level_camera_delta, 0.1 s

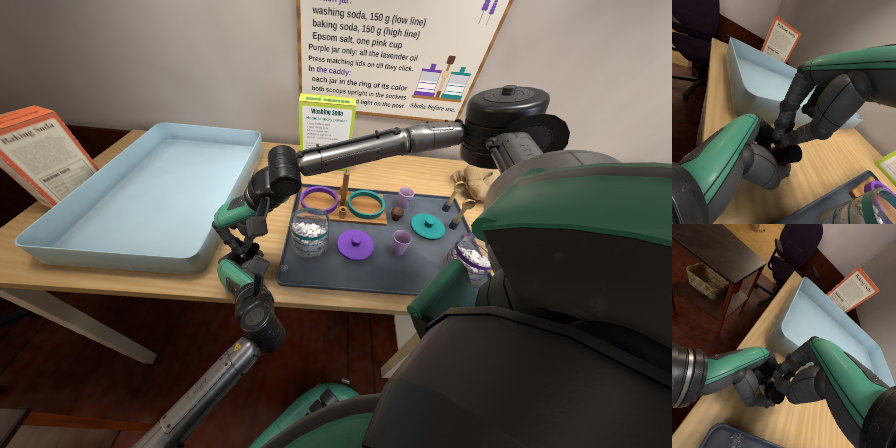R -167 421 309, 1 100 0, -100 1 7, 0, tips 16 43 123, 24 52 126, 6 50 125, -10 42 60, -21 40 55. L -159 465 331, 13 40 91, 99 -1 -14, 0, tips 8 -33 122, 19 -46 120, 6 -46 60, -10 -43 55, -22 -42 51. Base. Head -42 42. Camera 495, 6 73 68, 100 -8 0

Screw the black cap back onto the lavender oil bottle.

R500501501500500500501t499500500i499497499m500499499r500500500l500500499 L497504500500500500500t502472489i503517489m500501502r500500500l500500500 B500500500
